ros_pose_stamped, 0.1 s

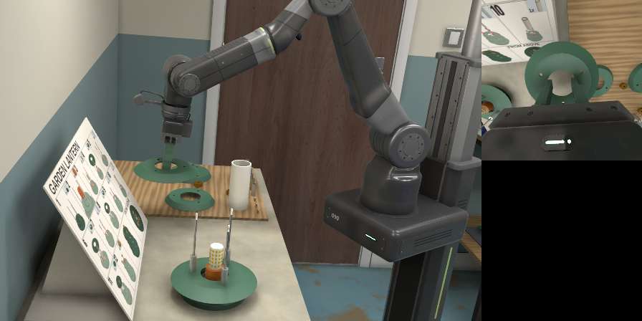R 586 -255 981, 9 -6 -99, -51 -86 0, 37. Base. Camera 1223 917 1478, -56 -76 -34, -82 56 9
pose: {position: {x: 0.5864, y: -0.2549, z: 0.9811}, orientation: {x: 0.964, y: -0.262, z: 0.050, w: 0.016}}
gripper: {position: 0.0366}
base: {forward: 0.0000, left: 0.0000, turn_left: 0.000}

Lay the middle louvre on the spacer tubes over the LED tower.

pose: {position: {x: 0.5972, y: -0.1925, z: 1.0012}, orientation: {x: 0.984, y: -0.172, z: 0.050, w: 0.011}}
gripper: {position: 0.0447}
base: {forward: -0.0001, left: 0.0002, turn_left: 0.000}
